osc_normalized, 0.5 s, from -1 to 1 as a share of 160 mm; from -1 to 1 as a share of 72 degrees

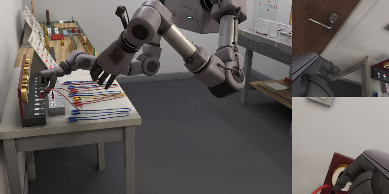R 614 -250 133, 44 22 -87, 88 -28 37, 0, tips 11 36 124, 21 57 126, 5 44 65, -12 43 58, -28 40 52. L 498 250 369, -33 -83 -46, -84 2 55, 96, tips 15 12 123, 26 -105 124, 5 -106 125, -16 -106 122, -40 -102 103. Base. Camera 895 1269 648, -43 -84 -34, -89 45 0

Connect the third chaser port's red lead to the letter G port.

[0.089, -0.072, -0.107, 0.320, 0.111, -0.289, 0.99, 0.002, -0.014, 0.001, 0.000, 0.010, -0.003, 0.000, 0.000, 0.000, -0.001, -0.007, 0.001, 0.000, 0.000, 0.000, 0.000, 0.000, 0.000, 0.000, 0.000, 0.000, -1.00, 0.000, 0.000, 0.000, 0.000, 0.000, 0.000, 0.000, 0.000, 0.000, 0.000, 0.000, 0.000, 0.000, 0.000, 0.000, 0.000, 0.000, 0.000]
